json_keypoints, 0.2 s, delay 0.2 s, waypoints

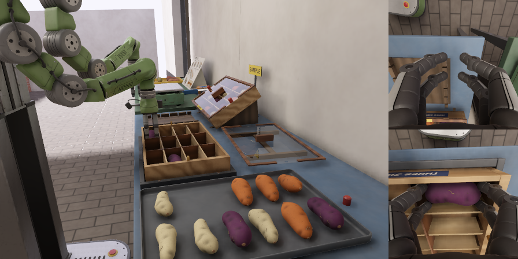R 382 96 53, 0 0 -100, -12 99 0, 80, tips 19 -49 147, 18 46 147, -18 48 147, -18 -48 147. L 276 540 142, 0 0 -100, -12 99 0, 19, tips 19 17 146, 18 -17 146, -18 -17 146, -18 16 147. Base. Camera 489 -951 398, 6 95 -31, 100 -8 -4
{"right": {"points": [382.0, 95.6, 173.4, 388.0, 46.5, 53.2, 375.7, 145.7, 53.6], "thumb": [19.0, -49.5, 146.8], "index": [18.4, 46.5, 146.6], "middle": [-18.4, 47.7, 147.3], "ring": [-18.4, -48.3, 147.1]}, "left": {"points": [275.4, 540.3, 261.9, 273.5, 559.0, 141.8, 278.0, 520.8, 141.9], "thumb": [18.6, 17.3, 146.5], "index": [18.4, -17.2, 146.4], "middle": [-18.4, -16.8, 146.3], "ring": [-18.4, 16.4, 146.6]}, "base": [0.0, 0.0, 0.000]}

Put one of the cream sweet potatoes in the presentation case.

{"right": {"points": [382.6, 95.4, 180.6, 388.8, 44.1, 60.4, 375.9, 147.5, 60.7], "thumb": [19.0, -50.3, 146.9], "index": [18.4, 50.0, 146.7], "middle": [-18.4, 49.4, 147.1], "ring": [-18.4, -50.2, 146.9]}, "left": {"points": [275.7, 540.1, 262.4, 273.4, 558.0, 142.3, 277.8, 520.5, 142.6], "thumb": [18.6, 17.4, 146.5], "index": [18.4, -17.3, 146.4], "middle": [-18.4, -16.8, 146.4], "ring": [-18.4, 16.7, 146.7]}, "base": [-0.4, 0.6, 0.000]}
